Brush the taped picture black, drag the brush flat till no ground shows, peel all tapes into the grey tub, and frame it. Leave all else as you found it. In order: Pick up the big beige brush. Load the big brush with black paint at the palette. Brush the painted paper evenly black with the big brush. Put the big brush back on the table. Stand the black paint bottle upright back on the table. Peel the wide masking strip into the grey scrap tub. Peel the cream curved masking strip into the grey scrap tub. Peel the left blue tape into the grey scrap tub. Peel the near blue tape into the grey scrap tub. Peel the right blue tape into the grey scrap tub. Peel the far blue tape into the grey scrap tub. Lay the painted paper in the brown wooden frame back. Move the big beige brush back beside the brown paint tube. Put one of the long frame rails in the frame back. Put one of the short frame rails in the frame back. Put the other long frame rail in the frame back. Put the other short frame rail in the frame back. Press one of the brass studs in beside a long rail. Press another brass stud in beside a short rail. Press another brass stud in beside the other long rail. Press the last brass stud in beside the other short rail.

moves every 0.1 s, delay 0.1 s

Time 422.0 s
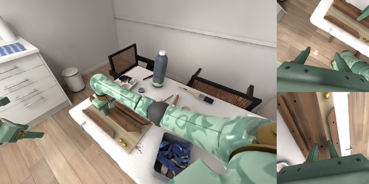C544 R457628349499600500435499424032e518582313 L392602308515591540593500464080e374566215 E471544

B521547456
B521546456
B519542460
B516535468
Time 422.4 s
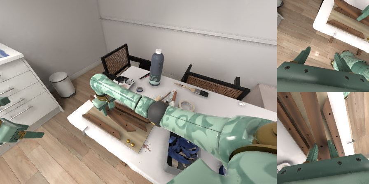C544 R457629349500600500435500424032e520581313 L393603308515591540593500464080e376566216 E471544

B511524478
R502499500 B505511490
hold
hold
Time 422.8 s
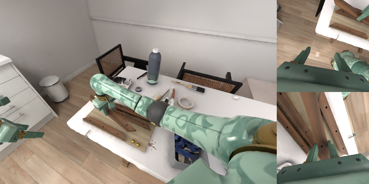C544 R458629349500600499435500424032e520581313 L393603308515591539593500464080e376565215 E471544

hold
hold
hold
hold
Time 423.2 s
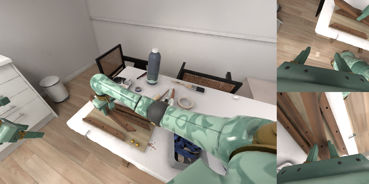C544 R457629349500600500435500424032e520581313 L393603308515591540593500464080e376566215 E471544

R521494498500511501500
R541489496500522502500
R550488495499526502500
R550488494499527501500e549512505
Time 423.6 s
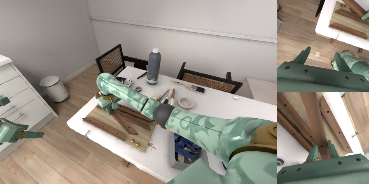C544 R466626348498600500424498436032e529587313 L393603308515591540593500464080e376566215 E471544

R548489494499526500500e555500512
R548490493498526500500e559490516
R549491492498527501500e558488511
R549492492498527501500
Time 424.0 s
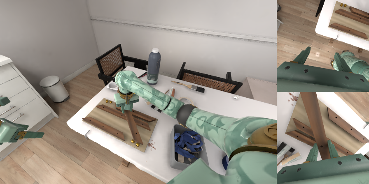C544 R489621345495600502403496476032e559587317 L392603308515591540593500464080e375566215 E471544

R548492492498526501500
R548492491498526500500
R548493491497526500500
R547493490497526500500e548484488
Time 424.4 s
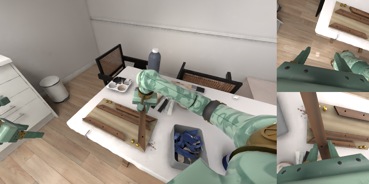C544 R508618342494600502401494511032e576583316 L392603308515591540593500464080e375566215 E471544

R547494489498527500500
R547495489498527500500
R548496489498527500500
R547496489498526499500e544467478
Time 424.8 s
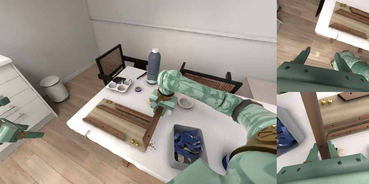C544 R528616337493600502414493550032e598575310 L392603308515591540593500464080e375566215 E471544

R540497490498523499500e537470478
R534498491499520499500e531467481
R531498492499518499500e526463484
R528498492499516500500e520479479
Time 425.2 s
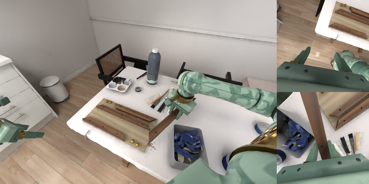C544 R546615333494600502437495578032e614561300 L392603308515591540593500464080e375566215 E471544

R526498492499515500500e514503472
R527499491499514499500
R532500490499517499500
R538500487499523499500
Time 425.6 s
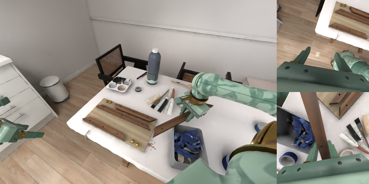C544 R558614329495600502457496590032e621559288 L392603308515591540593500464080e375566215 E471544

R543500485499526499500
R545501484499526499500
R545502483498526499500
R544503482498526499500
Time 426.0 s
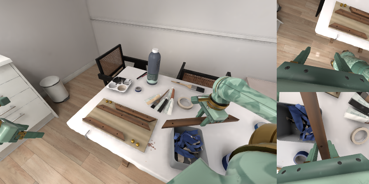C544 R576614323496600503493497600032e624566266 L392603308515591540593500464080e375566216 E471544

R543504482499526499500e495507457
R542504482499527499500e492508461
R542505481499527500500e492503462
R542505480499526500500e489506466
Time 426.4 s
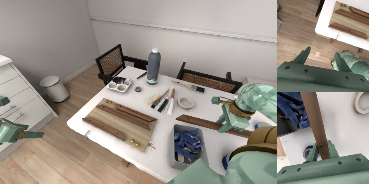C544 R595615316498600503533498594032e623568247 L392602308515591540593500464080e375566215 E471544

R541506480499526500500e487509471
R540506480499527500500e488506475
R539506479499526499500e486510479
R539507478499526499500e484514482
